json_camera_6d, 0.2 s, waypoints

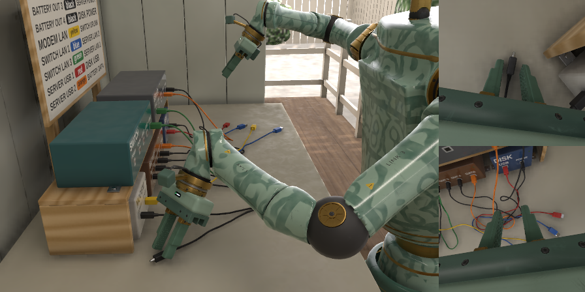R 22 -229 1268, -58 76 30, -1 -38 93, 30. L -107 196 788, -42 91 -1, -63 -28 73, 27. Base. Camera 1324, -2 -92 -39
{"right": {"position": [0.022, -0.229, 1.268], "rotation": [-0.816, -0.532, -0.226, -0.010, -0.377, 0.926], "gripper": 0.030}, "left": {"position": [-0.107, 0.196, 0.788], "rotation": [-0.657, -0.309, -0.687, -0.629, -0.278, 0.726], "gripper": 0.027}, "base": [0.000, 0.000, 0.000]}

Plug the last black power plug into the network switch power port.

{"right": {"position": [0.022, -0.229, 1.268], "rotation": [-0.816, -0.532, -0.226, -0.010, -0.377, 0.926], "gripper": 0.030}, "left": {"position": [-0.106, 0.201, 0.790], "rotation": [-0.658, -0.309, -0.687, -0.628, -0.279, 0.727], "gripper": 0.027}, "base": [0.000, 0.000, 0.000]}
